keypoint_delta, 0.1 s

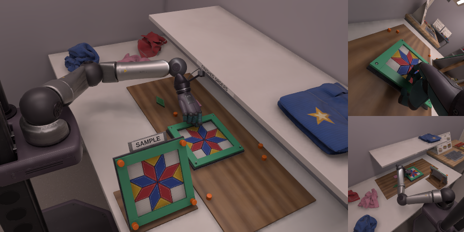R 127 823 947, 2 100 -4, 50 -4 -86, 13, tips 19 27 107, 18 65 108, 6 45 62, -10 43 56, -22 41 51. Base. Camera 851, 4 64 77, 100 -7 0

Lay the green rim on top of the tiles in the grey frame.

R500501500507500489494501512t499504498i501495498m500499501r500500500l501499501 B500500500
